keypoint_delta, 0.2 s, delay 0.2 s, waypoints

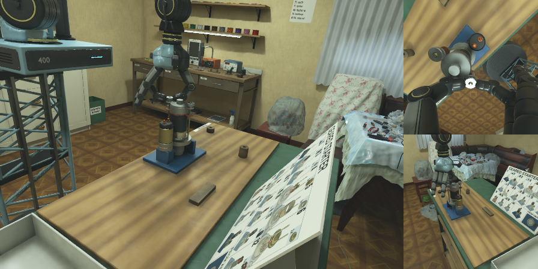R -86 216 794, 0 100 -1, -98 0 -17, 17, tips 0 -22 157, 30 98 175, 0 18 159, -30 103 173. Base. Camera 426, 4 38 92, 100 -10 0

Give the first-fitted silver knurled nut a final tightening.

R500500497504500501495500499t500499500i500500500m500501501r500503498 B500500500
